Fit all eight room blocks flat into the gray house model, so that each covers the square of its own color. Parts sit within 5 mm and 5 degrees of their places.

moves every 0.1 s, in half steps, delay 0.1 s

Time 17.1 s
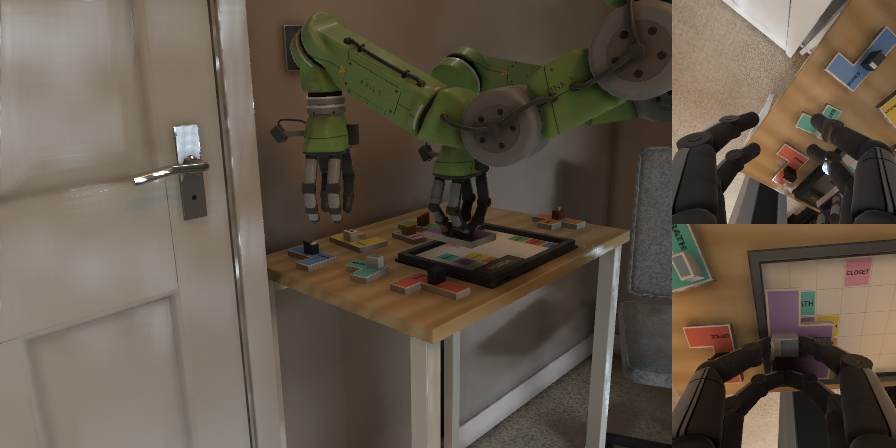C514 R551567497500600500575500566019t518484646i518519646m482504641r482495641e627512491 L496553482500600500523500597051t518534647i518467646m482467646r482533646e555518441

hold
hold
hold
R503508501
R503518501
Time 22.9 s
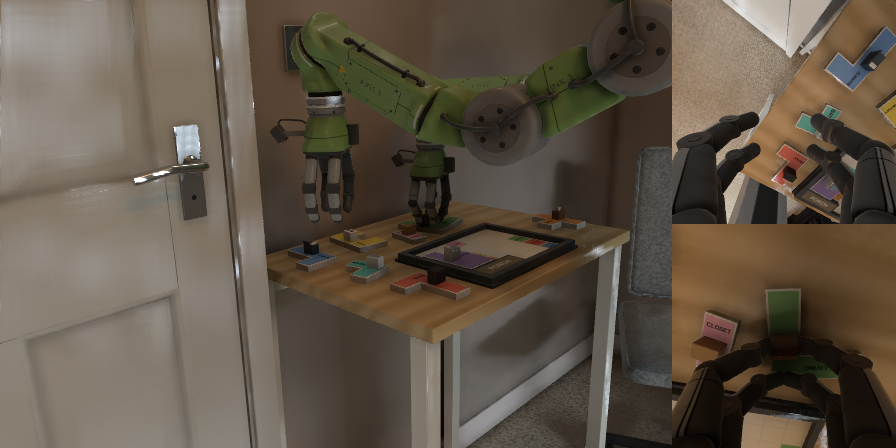C514 R547579561500600500555500583019t518483645i518518646m482504640r482494641e611505519 L496553482500600500523500597051t518534647i518467646m482467646r482533646e556517441

R504460498501502502500
R506440498501514502500
R513434495500528500500
R518448491499552498500
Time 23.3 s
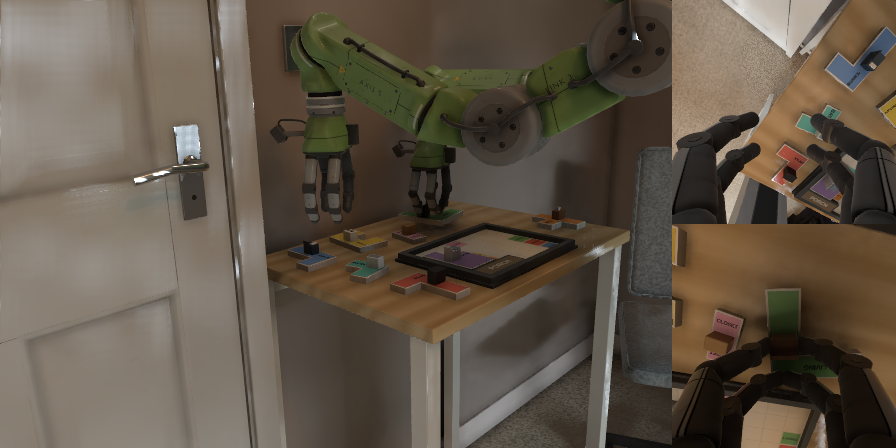C514 R547573561499600500558500581019t518484645i518518646m482504640r482494641e612504518 L496553482500600500523500597051t518534647i518467646m482467646r482533646e556517441

R524472486499572498500
R529490486499582498500
R529496486500584500500
R529500486500584500500
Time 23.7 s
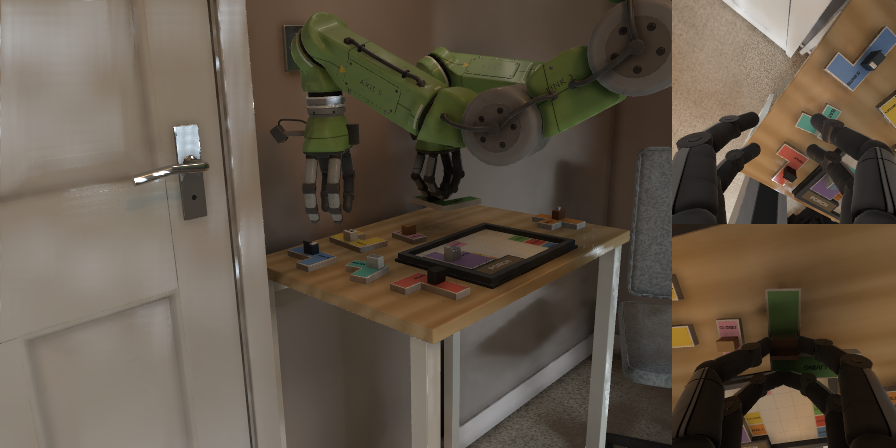C514 R552566559500600500588500547019t518484645i518518646m482504640r482494641e616505515 L496553482500600500523500597051t518534647i518467646m482467646r482533646e556517441

R529500486500584500500
R529498486499582498500
R529498486499582498500
R528500484500584500500
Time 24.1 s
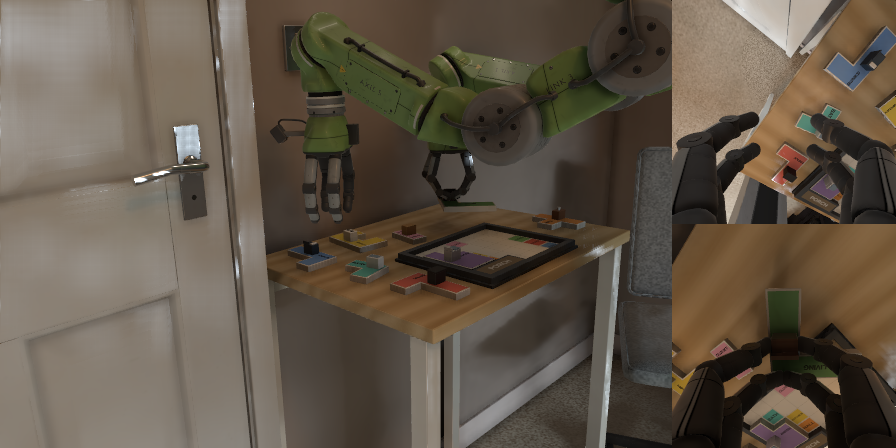C514 R557566556500600500600500490019t518484645i518518646m482504640r482494641e621509512 L496553482500600500523500597051t518534647i518467646m482467646r482533646e556517441

R529500486500584500500
R529500486499584498500
R527498487499584498500
R529500486500584500500
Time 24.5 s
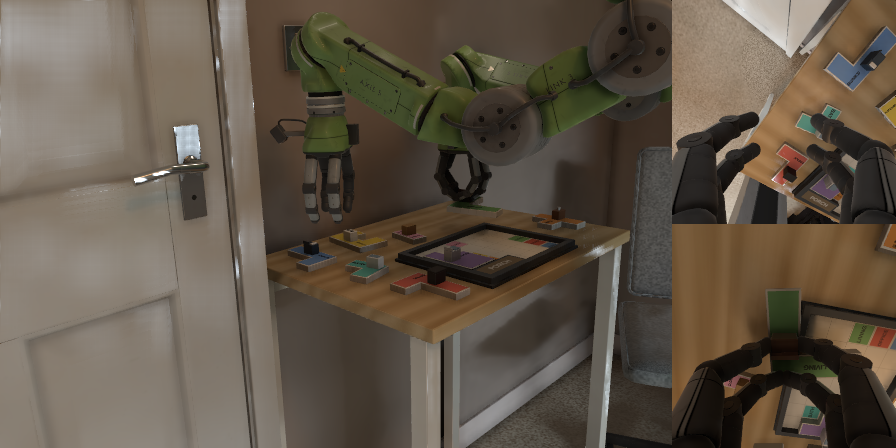C514 R563566553500600500577500436019t518484645i518518646m482504640r482494641e626514509 L496553482500600500523500597051t518534647i518467646m482467646r482533646e556517441

R529498486500584500500
R528500484500582500500
R527498487500584500500
R529498486498584501500
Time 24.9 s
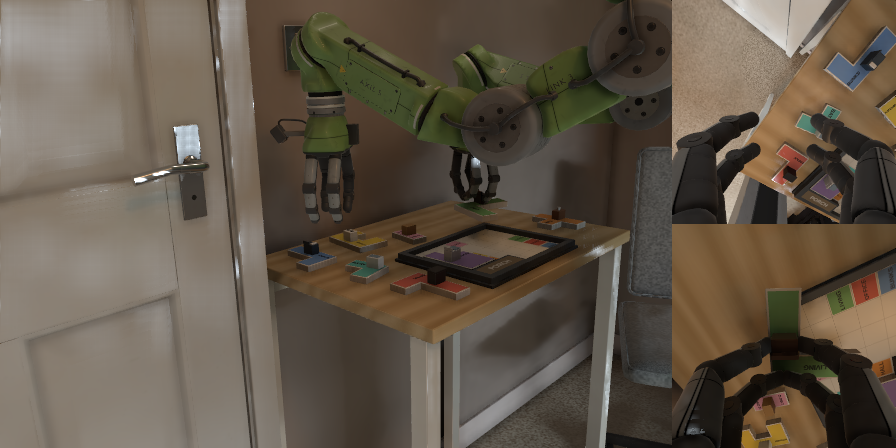C514 R568566551500600501527501404019t518484645i518518646m482504640r482494641e630518506 L496553482500600500523500597051t518534647i518467646m482467646r482533646e556517441

R529500486497584499500
R528500484499582498500
R526500485499580498500
R523500488500572500500
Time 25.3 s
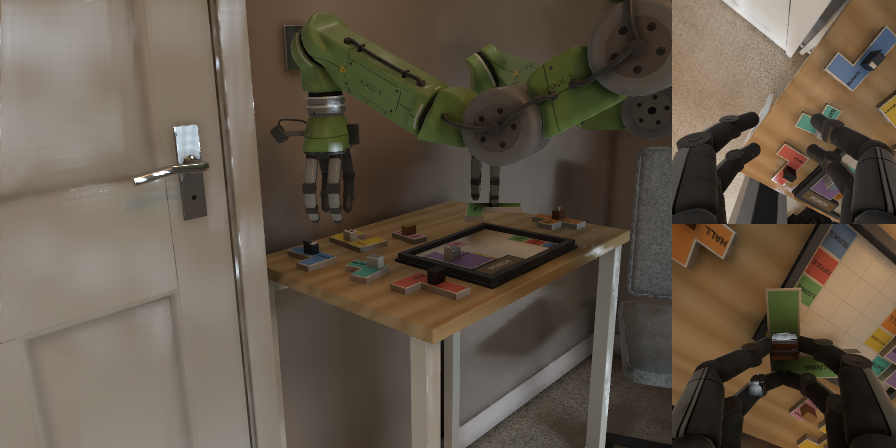C514 R574566548500600500469500405019t518484645i518518646m482504640r482494641e635521504 L496553482500600500523500597051t518534647i518467646m482467646r482533646e556517441

R520502490500560500500
R516504491500544500500
R511506495499530498500
R507506497
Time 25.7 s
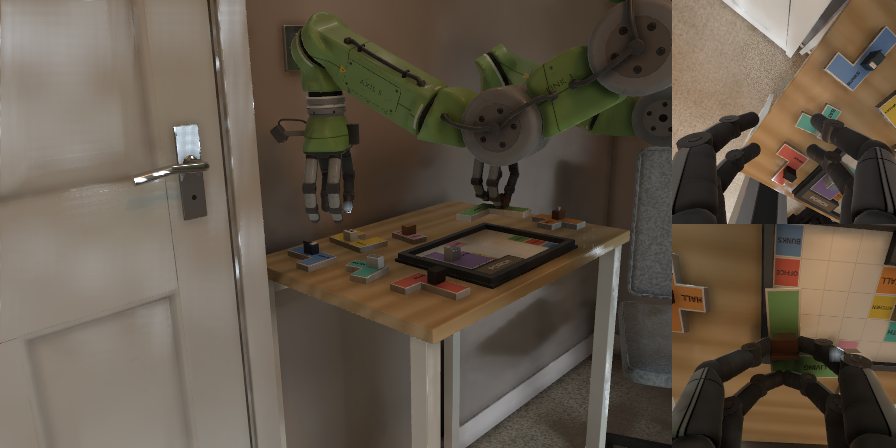C514 R578566546500600500431500427019t518484645i518518646m482504640r482494641e638524502 L496553482500600500523500597051t518534647i518467646m482467646r482533646e556517441

R504502498500504500500
hold
hold
R501510497
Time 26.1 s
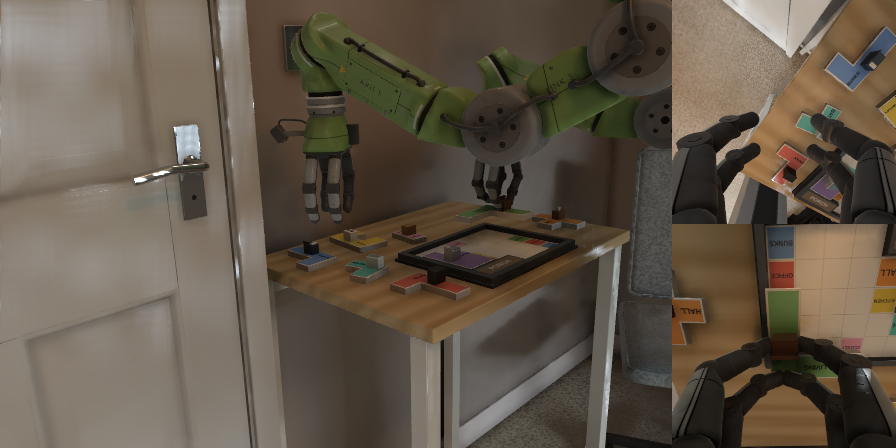C514 R578567546500600500427500432019t518484645i518518646m482504640r482494641e638524501 L496553482500600500523500597051t518534647i518467646m482467646r482533646e556517441

R501522497
R502528499
R500528500
R502526499
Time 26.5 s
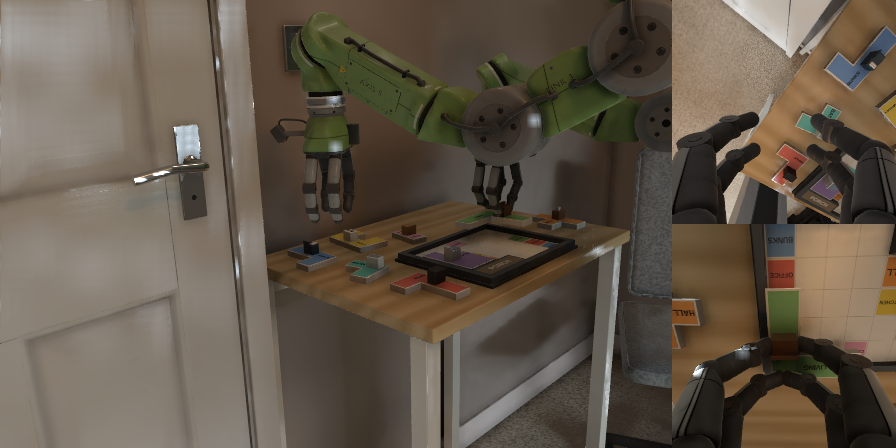C514 R578571545500600500427500432019t518484645i518518646m482504640r482494641e639526501 L496553482500600500523500597051t518534647i518467646m482467646r482533646e556517441

R502524499
R503518501
R502514506
R502510504
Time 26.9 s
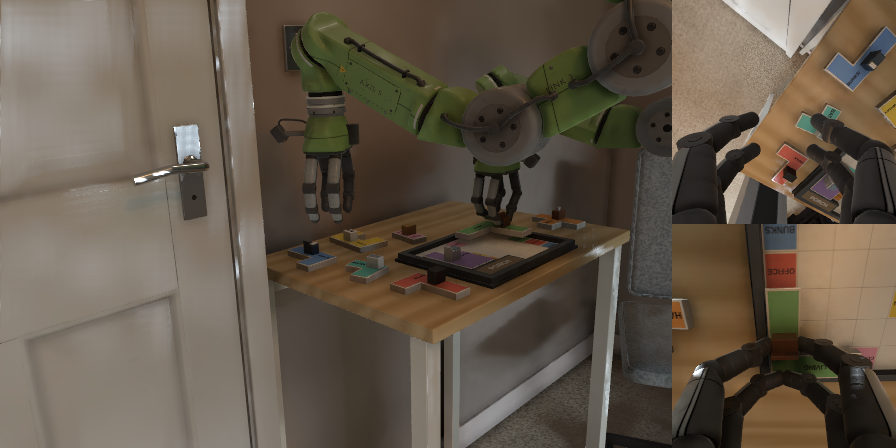C514 R578576546500600500427500432019t518484645i518518646m482504640r482494641e639528501 L496553482500600500523500597051t518534647i518467646m482467646r482533646e556517441

R501508502
hold
hold
R502500499
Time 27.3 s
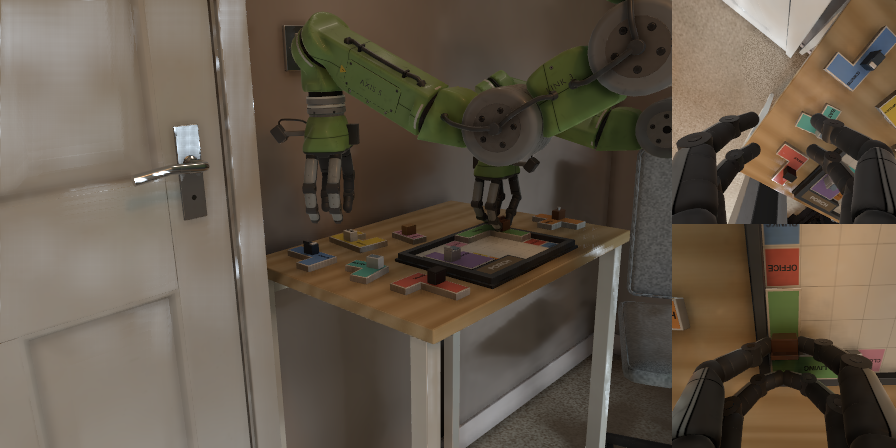C514 R578578546500600500427500432019t518484645i518518646m482504640r482494641e639528501 L496553482500600500523500597051t518534647i518467646m482467646r482533646e556517441

hold
Rt500526487i500460478m500475484r500526484
Rt500509497i500485495m500491496r500510496
R502498499t500499500i500500501m500500501r500500501
Rt500499500i500501500m500501500r500499500
Rt500499499i500501499m500501499r500499499
Rt500499499i500501499m500501499r500499499
Rt500495500i500505500m500508501r500493501
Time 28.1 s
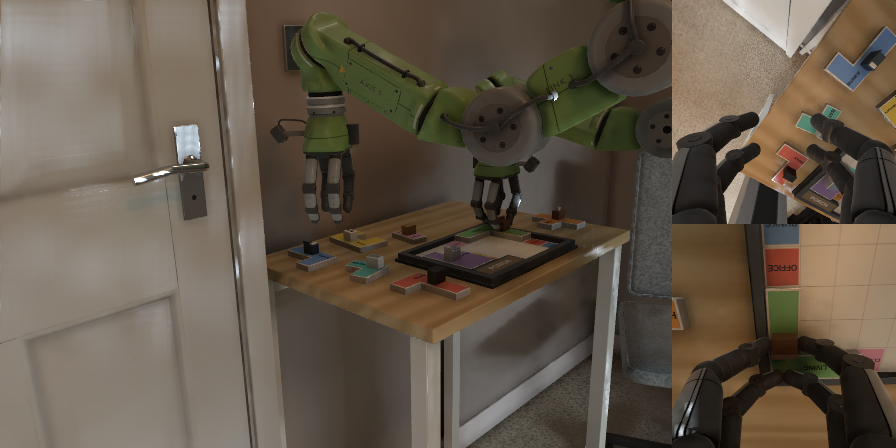C514 R578578546500600500427500432024t518481646i518521647m482506642r482492642e639528501 L496553482500600500523500597051t518534647i518467646m482467646r482533646e555517441

Rt500488501i500512500m500519504r500483503
R502496499t500486501i500513500m500523504r500479504
R502480499t500491500i500508500m500519503r500482503
R505462502t500496500
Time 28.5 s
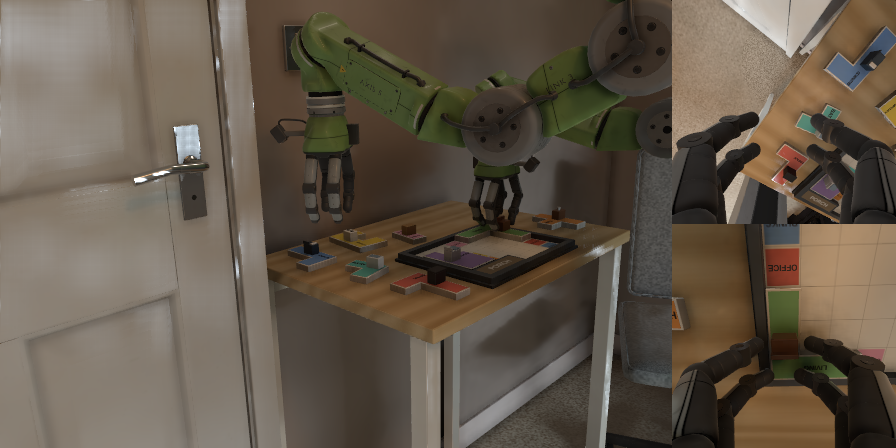C514 R578578546500600500427500432045t518470646i518531647m482522645r482478645e639528501 L496553482500600500523500597051t518534647i518467646m482467646r482533646e556517441

R520448511m500506501r500495501
R542444524500502500500r500497500
R574458543500504500500
R598478560500504500500r500499500
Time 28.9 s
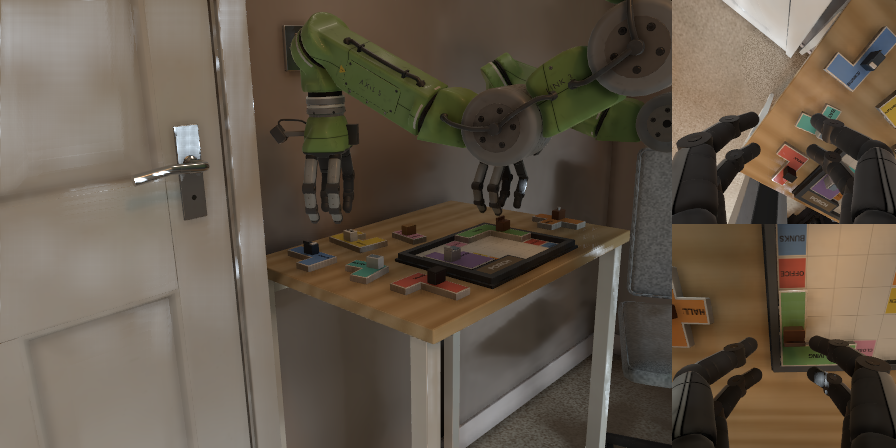C514 R582568549500600500426500432052t518466646i518533647m482533646r482467647e640525501 L496553482500600500523500597051t518534647i518467646m482467646r482533646e556517441

R610494568500504500500
R608502570499504498500
R596510560499504498500
R577518546
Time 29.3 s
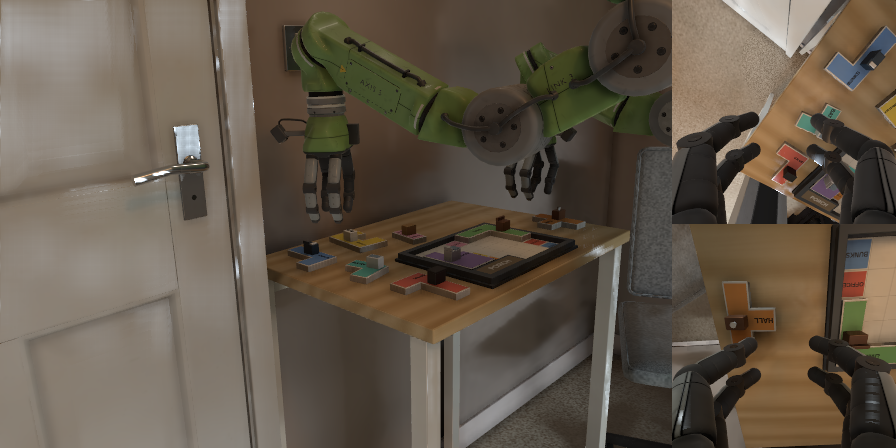C514 R603566562499600500424499434052t518466646i518533647m482534647r482466646e647524502 L496552482500600500523500597051t518534647i518467646m482467646r482533646e555517441

R551526529502502499500
R528528515
R510518504
R504506500
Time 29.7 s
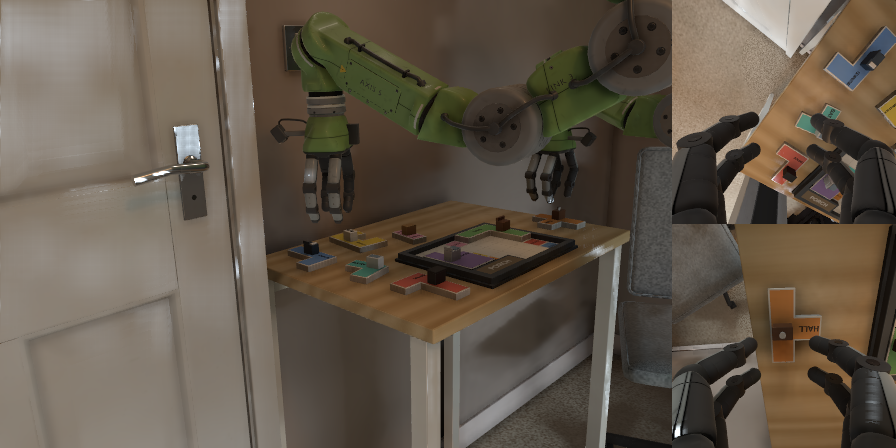C514 R614571569499600500423499436052t518466646i518533647m482534647r482466646e649526502 L496553482500600500523500597051t518534647i518467646m482467646r482533646e555517441

hold
hold
R501512497t500502500i500497500m500497500r500503500
R501526497500502500500t500508500i500492500m500492500r500508500
R501532497t500512500i500488500m500488500r500512500
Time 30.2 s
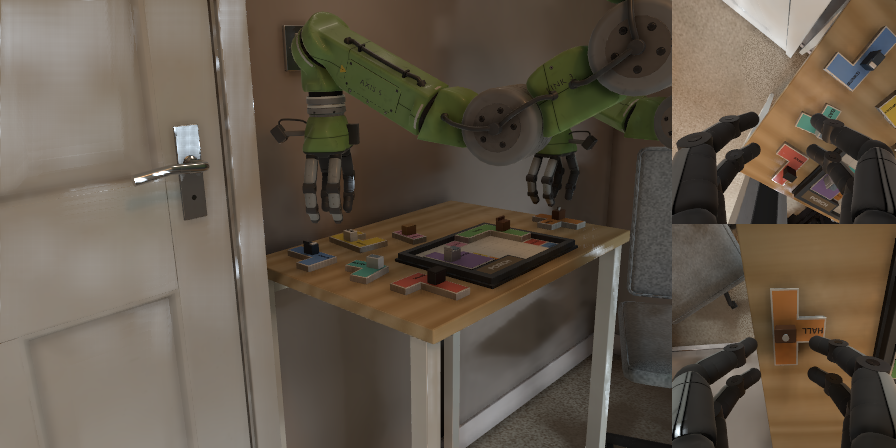C514 R614572569500600500423500436051t518466646i518533647m482533647r482467646e649526502 L496553482500600500523500597051t518534647i518467646m482467646r482533646e556517441

R499528498t500512500i500488500m500488500r500512500
R499522498t500512500i500488500m500488500r500512500
R501514497t500512500i500488500m500488500r500512500
Rt500506498i500490497m500491497r500509497
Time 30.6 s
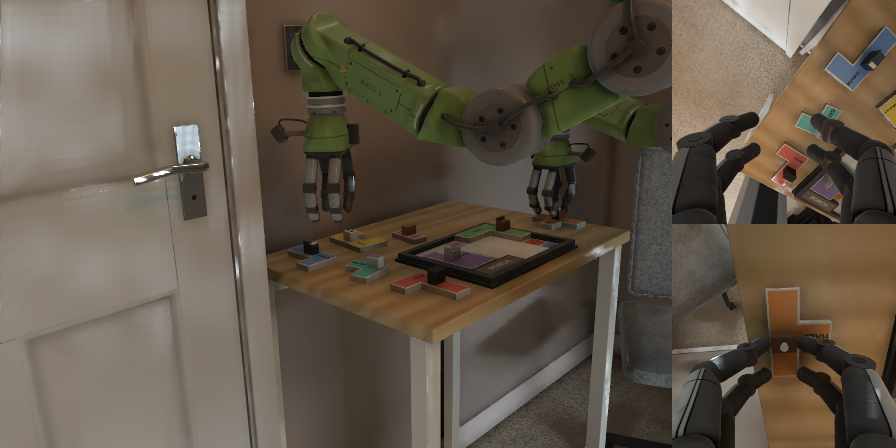C514 R614579569500600500423500436024t518480647i518520647m482520647r482480647e650528501 L496553482500600500523500597051t518534647i518467646m482467646r482533646e556517441

Rt500518490i500471484m500475486r500525486
Rt500530481i500456469m500463473r500537473
R502502499t500533479i500454467m500467475r500533475
R502500499t500535479i500454468m500468477r500532477
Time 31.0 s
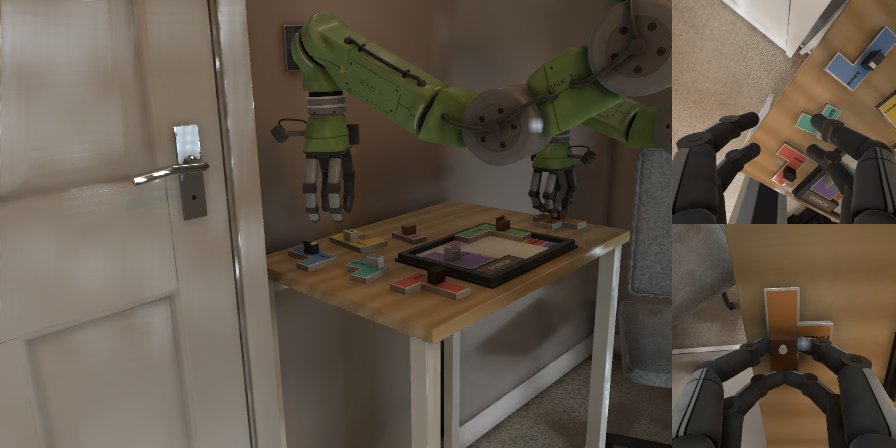C514 R614579568500600500423500436019t519482646i518517646m482505641r482495641e650529501 L496553482500600500523500597051t518534647i518467646m482467646r482533646e556517441

Rt500534480r500531478
R502496499
R502480499
R499460498
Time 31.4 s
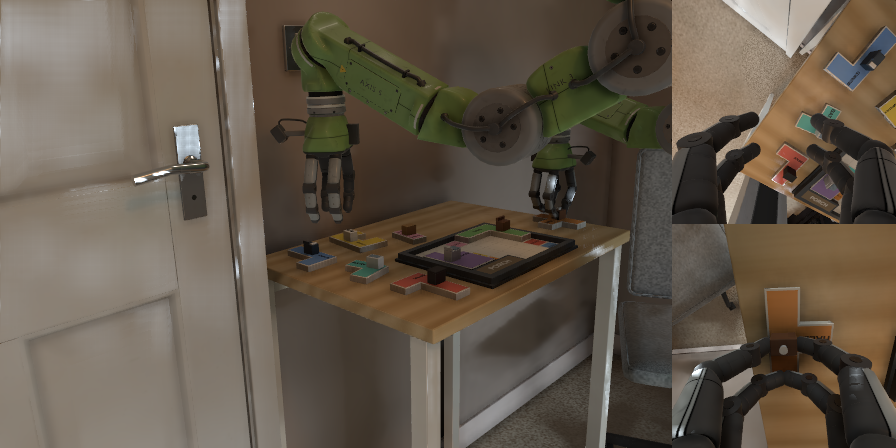C514 R614579568500600500423500436019t519483645i518517646m482504641r482495640e650529501 L496553482500600500523500597051t518534647i518467646m482467646r482533646e556517441

R487442488
R471436475
R441448455500498500500
R413472434499496498500
